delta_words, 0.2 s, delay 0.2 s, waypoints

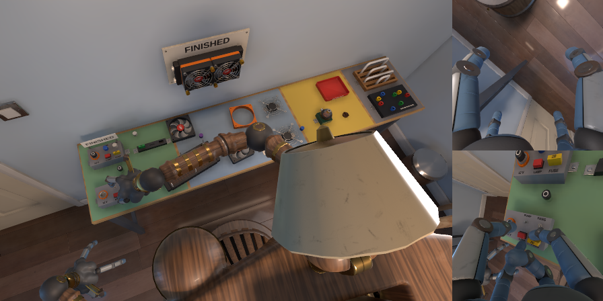R -357 1101 286, -58 81 9, 78 58 -24, 0, tips 0 -45 179, 17 0 179, 0 -26 113, -18 0 179. L -478 1315 -18, 12 97 21, 28 17 -94, 195, tips 0 110 179, 110 0 179, 0 -110 179, -110 0 179. Base. Camera 2048, 6 92 39, 100 -7 0

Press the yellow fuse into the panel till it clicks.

R left 2 up 10 tipnear 4 cw 29 tipright 13t500500500i500500500m500500500r500500500 L right 0 tipaway 0 B500500500
